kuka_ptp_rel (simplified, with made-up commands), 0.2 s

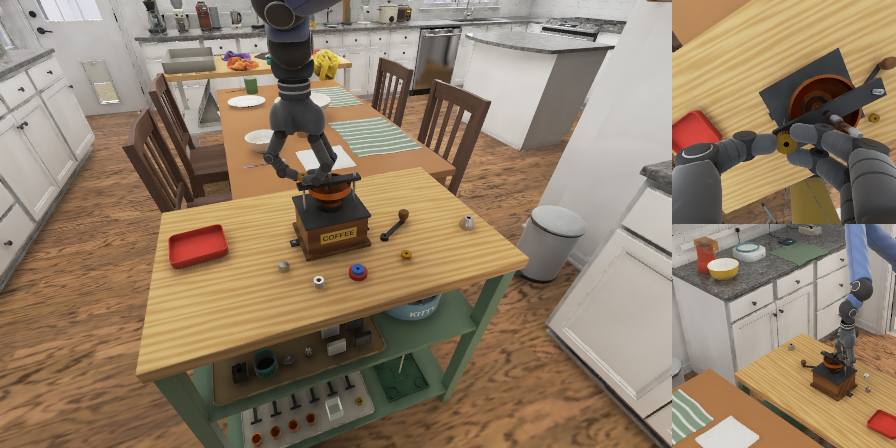R joints 135 9 -128 99 -55 40 -77, 745 43 180, -1 0 -100, -26 -96 1, 11, tips 0 -19 158, 15 16 160, -15 14 159. Torso joints 496. Base. Head -3 38. Camera 142 -6 525, 79 -3 -62, -4 -100 0

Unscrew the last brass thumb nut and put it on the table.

PTP_REL {A1 0.11, A2 0.00, A3 0.04, A4 -0.06, A5 -0.08, A6 0.14, A7 -0.05}
GRIP(0.3)
SET_thumb({thumb_x 0.0, thumb_y -3.4, thumb_z 2.5})
SET_index({index_x 0.0, index_y 2.6, index_z 1.6})
SET_middle({middle_x 0.0, middle_y 2.2, middle_z 1.6})
